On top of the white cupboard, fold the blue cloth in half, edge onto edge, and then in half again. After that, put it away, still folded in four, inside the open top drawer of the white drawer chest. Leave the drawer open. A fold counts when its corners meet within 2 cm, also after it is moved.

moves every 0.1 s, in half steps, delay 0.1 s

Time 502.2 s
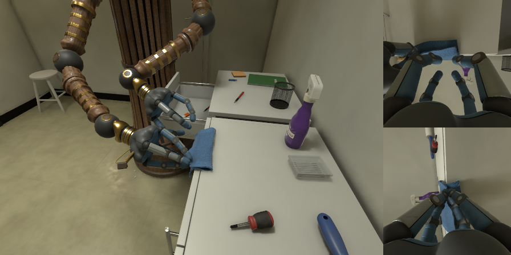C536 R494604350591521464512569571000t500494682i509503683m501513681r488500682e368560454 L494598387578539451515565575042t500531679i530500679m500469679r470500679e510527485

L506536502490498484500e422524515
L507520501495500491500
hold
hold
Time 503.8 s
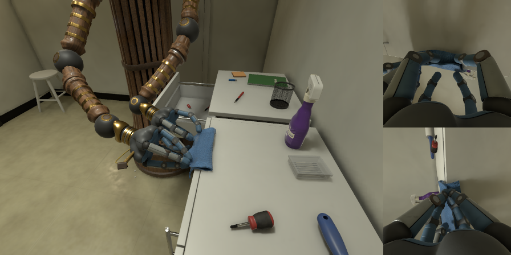C536 R494604350591521464512569571000t500494682i509503683m501513681r488500682e368560454 L500609382580518442531569565055t500538679i537500679m500463679r463500679e496535490

L500484503
L500484503
L503484502
L503484502500498500500
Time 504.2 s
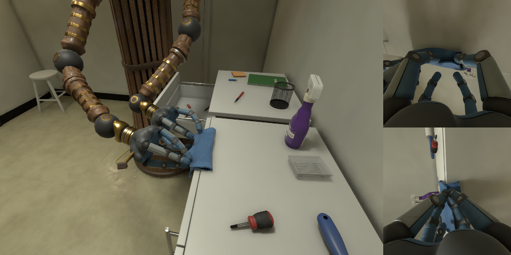C536 R494604350591521464512569571000t500494682i509503683m501513681r488500682e368560454 L501607382580518442531569565055t500538679i537500679m500463679r463500679e499534489

L506484502
L506484502502498501500
L506486502
L505490504
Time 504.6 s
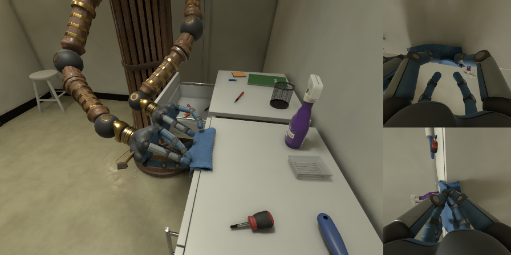C536 R494604350591521464512569571000t500494682i509503683m501513681r488500682e368560454 L502604381580519443530569566055t500538679i537500679m500463679r463500679e502533488

hold
hold
L500498503
Lt500497500i497500500m500503500r502500500
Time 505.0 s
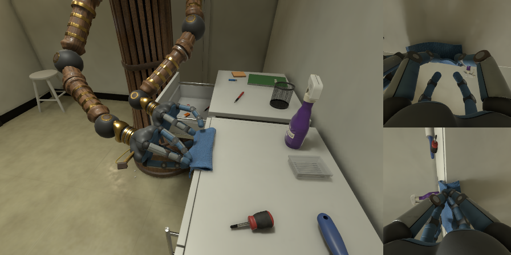C536 R494604350591521464512569571000t500494682i509503683m501513681r488500682e368560454 L502603382580519444530569566055t500538679i537500679m500463679r463500679e503532488

L498500503505508497500t500495500i495500500m500505500r505500500
L498502503512516491500t500495500i495500500m500506500
L499502504516516490500t500495500i494500500m500506500r505500500e527490495
L499502504517514488500t500495500i494500500m500506500r505500500
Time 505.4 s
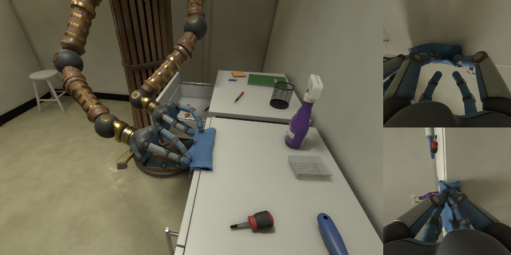C536 R494604350591521464512569571000t500494682i509503683m501513681r488500682e368560454 L501603381577519440536565567047t500533679i533500679m500467679r466500679e506532488

L498502503518512486500t500495500i494500500m500506500r505500500
R499496502 L499502504517510488500t500495500i494500500m500506500r505500500
L499500504511506493500t500495500i494500500m500506500r505500500
L502498504505502497500t500495500i494500500m500506500r505500500
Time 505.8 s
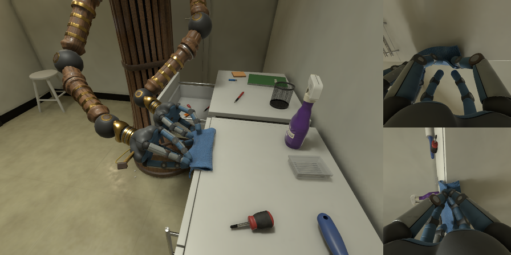C536 R494604350591521464512569571000t500494682i509503683m501513681r488500682e368560454 L501604382573520435549552571033t500527679i526500679m500474679r472500679e511530487

L503498505t500495500i494500500m500506500r505500500
L505498504502496501500t500495500i494500499m500506499r505500500
L503496502500494503500t500495500i493500499m500507499r505500500
L502496504498494503500t500495500i494500500m500506500r506500500
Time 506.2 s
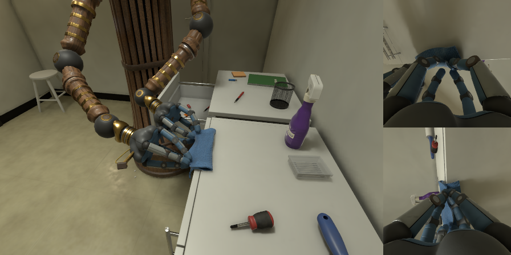C536 R494604350591521464512569571000t500494682i509503683m501513681r488500682e368560454 L501605382574521436549549572020t500520679i519500679m500481679r478500679e511530487

L503496505495494503500t500495500i495500500m500505500r506500500
L503494505493494505500t500494500i494500500m500506500r506500500
L503494505491494508500t500494499i493500499m500506499r506500499
L503496505490492510500t500493499i492501499m500506499r507500499
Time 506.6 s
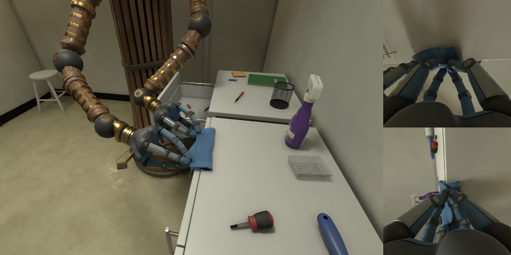C536 R494604350591521464512569571000t500494682i509503683m501513681r488500682e368560454 L502604382576521439544552573008t500515680i514499680m500487680r483500680e510530487

L503496505490492510500t500492499i492501500m500508501r508500499
L503496505487492510500t500497498i496501498m500508501r503501498
L503496505487492510500t500493496i492501496m500509498r507501496
L502496504490492510500t500481489i473501486m500524485r524501486
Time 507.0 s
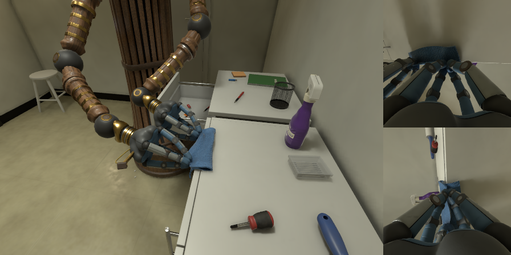C536 R494604350591521464512569571000t500494682i509503683m501513681r488500682e368560454 L503604383578522441535562570004t500514682i513499683m500490683r484499682e509531487

L502496504492492507500t500469481i456501472m501540470r539501473
L503496505493494505500t500462473i446501458m501550456r548502460
L502496504495496503500i447501457
L502498504499496502500m501550457
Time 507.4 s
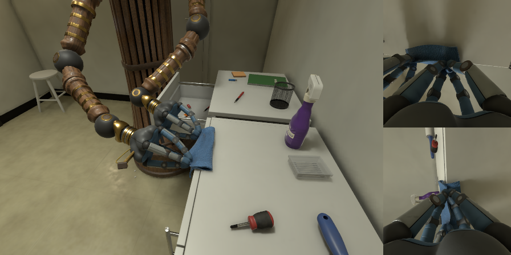C536 R494604350591521464512569571000t500494682i509503683m501513681r488500682e368560454 L503603383580523444528568568001t500513681i510499683m499492682r487497680e508532488

hold
hold
hold
R496482499500500503500 L498482506502500501500e506486492
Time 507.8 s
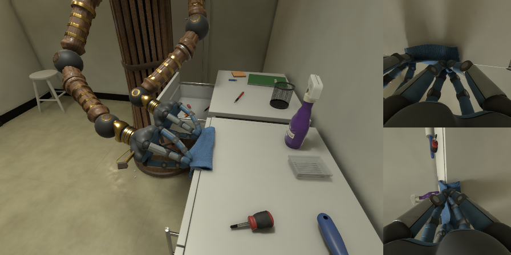C536 R494604350591521464512569571000t500494682i509503683m501513681r488500682e368560454 L503603383580524445526569568001t500512681i510499683m499492682r487497680e507532488

R493466499501500506500 L495466509503498505500
R488454499504502508500 L493454512503498505500
R487448500504502511500 L490452515505498507500
R486446504503500512500 L490450520505498509500
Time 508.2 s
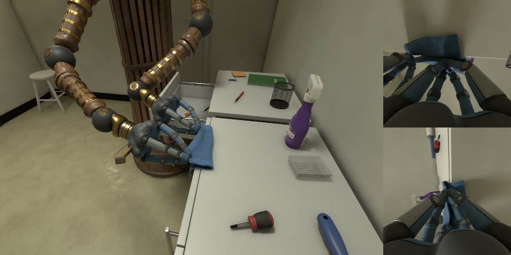C536 R493599350590525464510568572000t500494682i509503683m501514681r488501682e361553449 L502598384579527446524568569001t500512681i510499683m499492682r487497680e512528486

R484446508503500512500 L489450524507498508500
R481448511504500511500 L489454527507498508500e526476493
R481450511504500511500 L488456529505498507500e522476495
R483452512503502512500 L488458531505498507500i448501456e519482495
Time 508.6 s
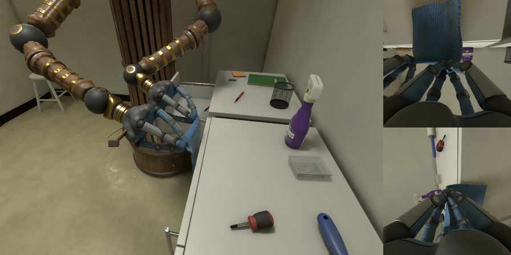C536 R491589353588533465504567574000t500495681i509503683m501514681r488501682e349531436 L499587388577535447520566572001t500513681i510499683m499492682r488497680e521522484

R484452510503502512500r550499456 L489460530507496508500
R487458510504500511500 L495464526507496508500
R491468508503500510500 L499472524505496507500r546503461
R492480501 L499484517
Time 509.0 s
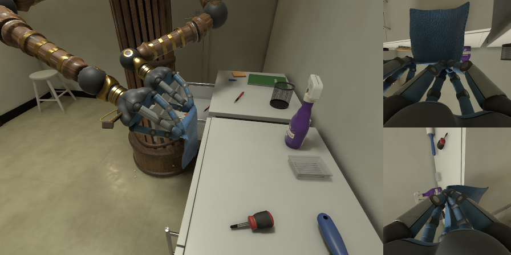C536 R488580357585542467499564577000t500495681i509504683m500514681r488501682e346503424 L496579393575542448516565575002t500513681i510499683m500491683r488497680e527518484

L501494511503498500500
hold
hold
hold
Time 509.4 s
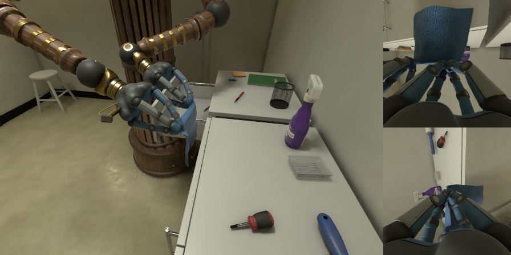C536 R488578358584544468497563577000t500495681i509504683m500514681r488501682e346497422 L495577394574544449515564576002t500513681i510499683m500491683r488497680e529518484

hold
hold
hold
hold
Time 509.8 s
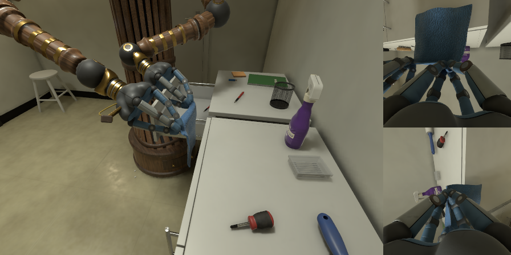C536 R488578358584544468497563577000t500495681i509504683m500514681r488501682e346497422 L496577394574544449515564576002t500513681i510499683m500491683r488497680e529518484

hold
hold
hold
hold
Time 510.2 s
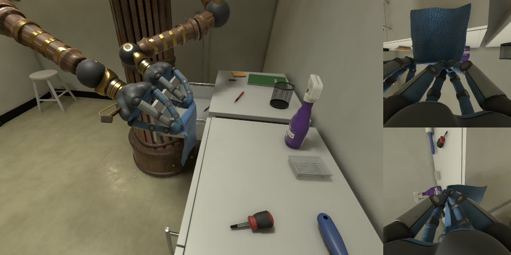C536 R488578358584544468497563577000t500495681i509504683m500514681r488501682e346497422 L496577394574543449515564576002t500513681i510499683m500491683r488497680e529518484

hold
hold
hold
hold
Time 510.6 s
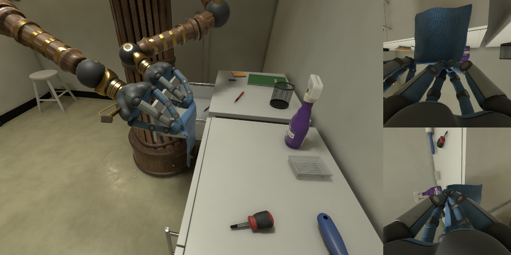C536 R488578358584544468497563577000t500495681i509504683m500514681r488501682e346497422 L496577394574543449515564576002t500513681i510499683m500491683r488497680e529518484

hold
hold
hold
hold
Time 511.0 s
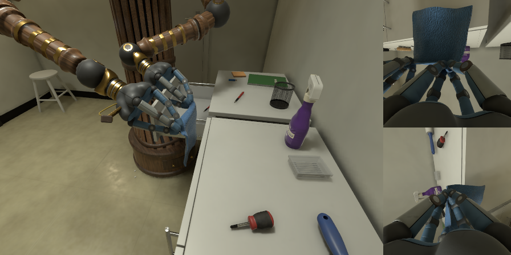C536 R488578358584544468497563577000t500495681i509504683m500514681r488501682e346497422 L496577394574543449515564576002t500513681i510499683m500491683r488497680e529518484

hold
R499496492499502502500 L505502507
R515502494 L519508502502496501500
R533510493499502504500 L537514496503496502500
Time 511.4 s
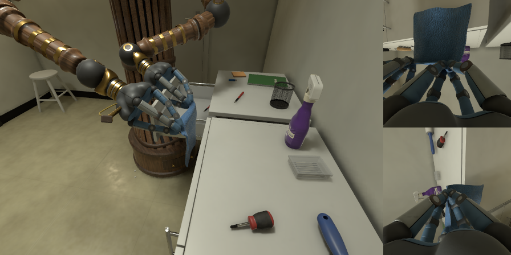C536 R488578358584544468497563577000t500495681i509504683m500514681r488501682e347496422 L496577394574543449515564576001t500513681i510499683m500491683r488497680e529518484

R551520490 L557522489503498502500
R567524486500502503500 L571528487503498502500e533502513
R574524487500502503500 L577526489503500502500e539500513
R575516485 L577518489e542500515
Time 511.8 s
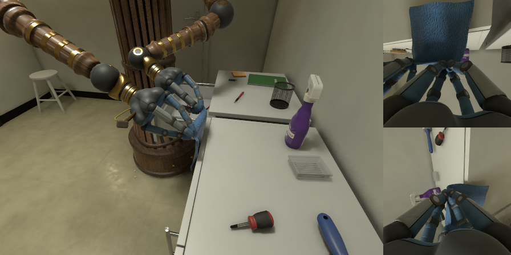C536 R499583356583546468495563578000t500495681i509503683m501514681r488501682e359496415 L507582391574546451513563577001t500513681i510499683m499492682r488497680e534519486

R575510485499502502500 L577512489e540500517
R576504484 L580508489e538500517
R578502485499502502500 L581504490e539498518
R578502485 L583504489e536494516
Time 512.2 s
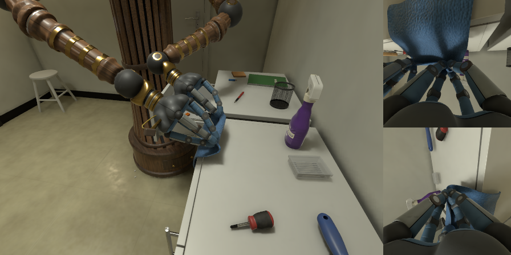C536 R516586353582547468495563578000t500495681i509503683m501514681r488501682e376497410 L523585387573546450513562577001t500513681i510499683m499492682r488497680e544518489

R579502483 L583504489e534494514
R575504485 L578506488e530496514
R557510489500502503500 L562512493500498503500e520498510
R536514493 L540516498502498504500e508506509
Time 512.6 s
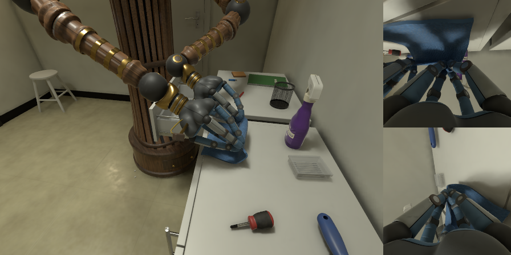C536 R533588349582547468495562578000t500495681i509503683m501514681r488501682e394498408 L541587383573547451512562577001t500513681i510499683m499492682r488497680e553517493

R506514499499502504500 L510516503503500502500e498510506
R482512504501502506500 L484516508503500502500e485508496
R480504502 L484508508e487506497
L495502506502500501500
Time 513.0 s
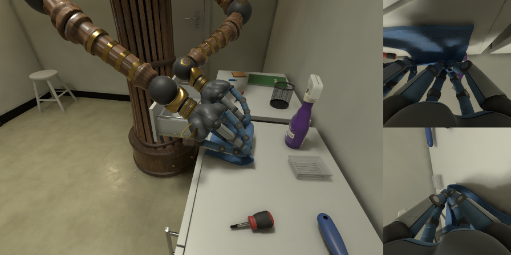C536 R536591349580550468493561579000t500495681i509503683m501514681r488501682e400498407 L544590383572549451511562578001t500513681i510499683m499492682r488497680e553518494

hold
R500498500
hold
R496498502 L501498506500500500500
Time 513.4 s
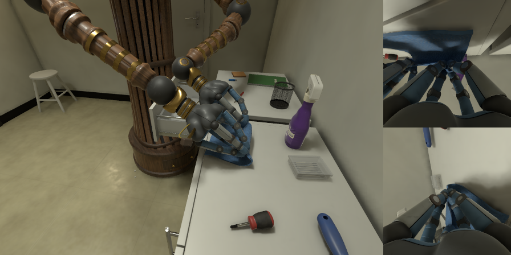C536 R536592349580550468493561579000t500495681i509503683m501514681r488501682e400497407 L543591383572550451510561578001t500513681i510499683m499492682r488497680e553518494

R484496513500508500500 L497498513502510501500
R473494525500518503500 L495500522503522502500
R466494530501524506500 L492502527503524505500
R462496529501524506500 L486504527503522505500
